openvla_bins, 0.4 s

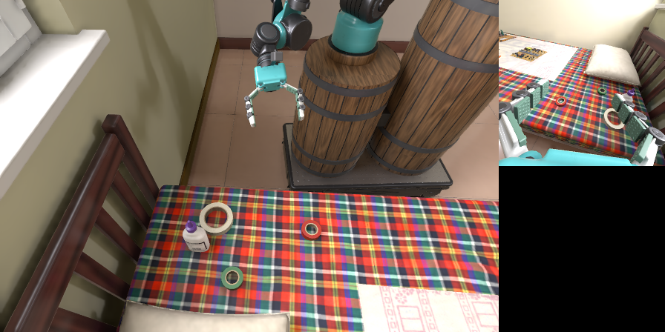R 74 -116 741, 12 96 -26, -99 13 4, 116. Camera 851, -2 -60 -80

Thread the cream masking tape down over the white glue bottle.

82 179 166 150 128 140 255
